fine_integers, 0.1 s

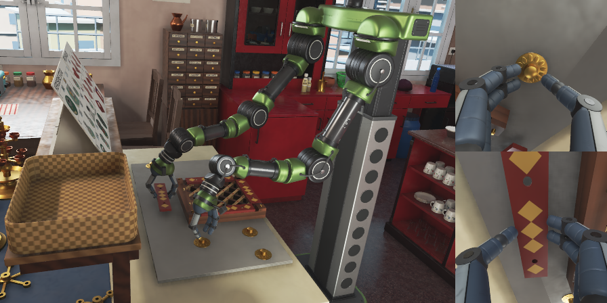R 726 -31 56, 0 0 -100, -100 4 0, 38, tips 0 -27 144, 12 29 146, -12 28 146. L 636 253 58, 0 0 -100, 87 50 0, 27, tips 0 23 145, 12 -22 147, -12 -21 147. Base. Camera 961 1331 808, -31 -87 -37, -95 31 8
72647,-3119,5624,-21795,22581,30,3807,0,-2675,14450,1152,2856,14635,-1152,2827,14648,63585,25345,5751,15720,27180,6,2724,0,2273,14540,1151,-2173,14661,-1151,-2149,14655,0,0,0

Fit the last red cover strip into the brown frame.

70005,-2548,7986,-21860,22540,38,2339,0,-551,13706,1151,1153,14143,-1151,1030,14144,63589,25353,5730,15721,27182,11,2750,0,2264,14564,1152,-2197,14651,-1151,-2183,14664,-8,-1,1
